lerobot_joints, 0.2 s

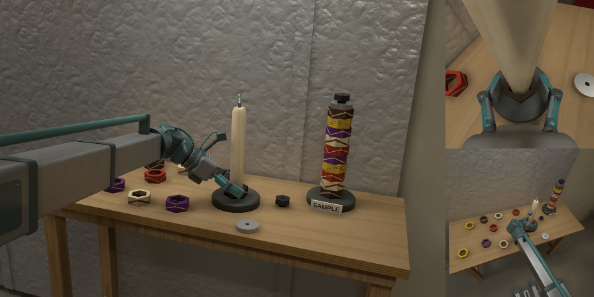R joints -5 81 201 215 -56 -67 -95, 995 -93 44, 37 -73 -57, -89 -45 0, 69. Torso joints 567. Camera -42 -410 506, 90 31 -31, 34 -94 3
{"j1.pos": -4.8, "j2.pos": 80.7, "j3.pos": 200.7, "j4.pos": 214.6, "j5.pos": -55.7, "j6.pos": -66.8, "j7.pos": -95.0, "grip.pos": 72, "t1.pos": 566.5}

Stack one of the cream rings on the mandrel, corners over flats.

{"j1.pos": -5.2, "j2.pos": 80.7, "j3.pos": 200.0, "j4.pos": 213.9, "j5.pos": -55.7, "j6.pos": -67.0, "j7.pos": -94.8, "grip.pos": 72, "t1.pos": 566.6}
